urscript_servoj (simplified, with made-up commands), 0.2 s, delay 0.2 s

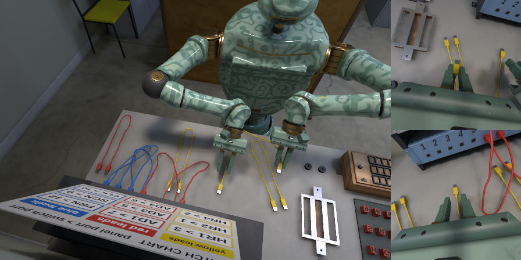R joints 110 28 -108 126 71 -106 -37, 542 -94 58, 75 -4 -66, -7 -100 -1, 25. L joints 127 30 -112 131 88 -89 -50, 494 91 90, 58 -4 -81, -7 -100 1, 14. Torso joints 216. Base. Camera 899 -102 805, -55 -14 -82, -23 97 -2
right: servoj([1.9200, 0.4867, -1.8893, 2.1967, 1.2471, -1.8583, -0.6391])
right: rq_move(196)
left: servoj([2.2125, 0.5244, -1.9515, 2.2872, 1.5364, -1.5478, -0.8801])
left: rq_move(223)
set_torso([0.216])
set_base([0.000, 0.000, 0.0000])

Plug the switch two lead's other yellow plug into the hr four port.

right: servoj([1.9072, 0.4870, -1.8996, 2.1986, 1.2195, -1.8627, -0.6275])
left: servoj([2.2120, 0.5245, -1.9521, 2.2867, 1.5358, -1.5481, -0.8792])
left: rq_move(255)
set_base([0.000, 0.000, -0.0001])
